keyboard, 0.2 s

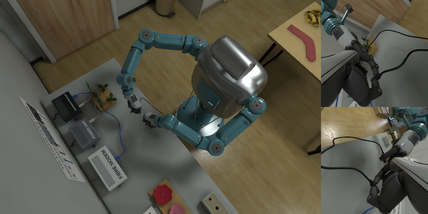R -93 1257 478, -21 95 -25, 70 -3 -71, 1, tips 16 35 106, 18 57 108, 7 46 61. L -7 1253 394, -26 94 -21, 71 4 -70, 0, tips 16 -36 105, 26 -54 107, 6 -46 61. Base. Camera 2182, 5 93 38, 100 -6 0

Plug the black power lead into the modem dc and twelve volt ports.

R> a1 w1 x1 L> a1
